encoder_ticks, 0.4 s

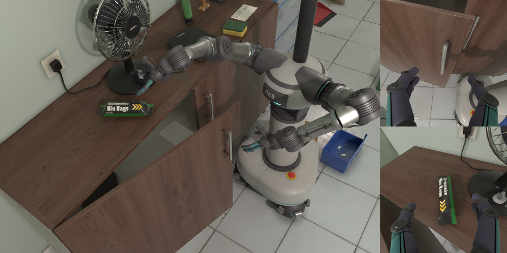R joints 131 5 36 25 105 79 -36, 506 -264 935, 54 -59 -60, -73 -68 0, 81, tips 0 -47 96, 8 45 97, -8 45 97. L joints 147 37 26 115 15 -33 -2, 329 69 747, 13 -79 -60, -99 -17 0, 70, tips 0 41 96, 8 -41 97, -8 -40 97. Torso joints 16. Camera 938 554 1728, -39 -53 -75, -73 68 -10
3543,2100,2458,2338,3242,2949,1641,81,0,-47,96,8,45,97,-8,45,97,3726,2472,2343,3354,2223,1677,2030,70,0,41,96,8,-41,97,-8,-40,97,16

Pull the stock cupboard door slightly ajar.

3543,2100,2458,2337,3242,2949,1641,81,0,-46,96,8,45,97,-8,46,97,3831,2454,2280,3362,2206,1631,2091,70,0,41,96,8,-41,97,-8,-40,97,16
